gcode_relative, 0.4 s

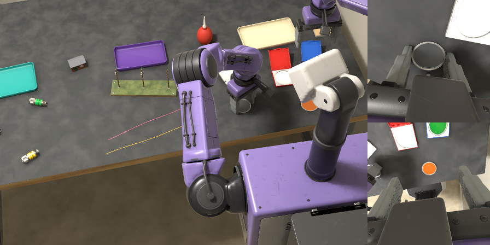R 566 -155 210, 0 0 -100, 0 -100 0, 94. L 515 64 15, 0 0 -100, 49 -87 0, 53. Camera -591 352 1558, 57 -5 -82, -14 -99 -4

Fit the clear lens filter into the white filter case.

T2 G91 G1 X12.7 Y-1.2 Z16.5 A0.0 B0.0 C0.0 S46.9
